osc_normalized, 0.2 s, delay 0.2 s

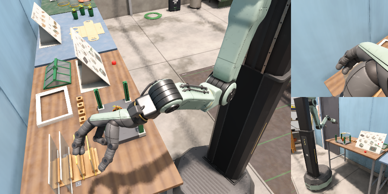R 694 -17 363, 71 22 -67, 30 -95 2, 68, tips 19 12 149, 31 99 150, 8 99 150, -13 48 79. Base. Camera 743 343 857, -42 -61 -67, -79 61 -6

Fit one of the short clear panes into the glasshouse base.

[-0.041, -0.214, -0.173, -0.059, 0.063, 0.204, 0.35, 0.000, 0.034, 0.000, 0.000, -0.043, 0.000, 0.000, -0.043, 0.000, 0.000, 0.000, 0.000, 0.000, 0.000, 0.000]
